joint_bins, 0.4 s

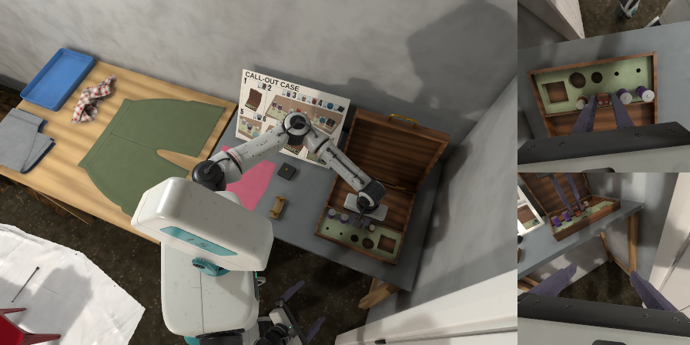R joints -34 40 -31 137 -4 -33 43, 300 -82 809, 65 51 -56, 36 -86 -37, 128. L joints 86 31 -97 85 88 -80 -67, 513 155 867, 0 -1 -100, -85 52 0, 34. Torso joints 375. Base. Camera 208 -227 2114, -1 46 -89, 99 -13 -8

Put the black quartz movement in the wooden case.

128 128 128 128 128 128 128 255 140 148 132 152 135 117 131 68 128 128 128 128
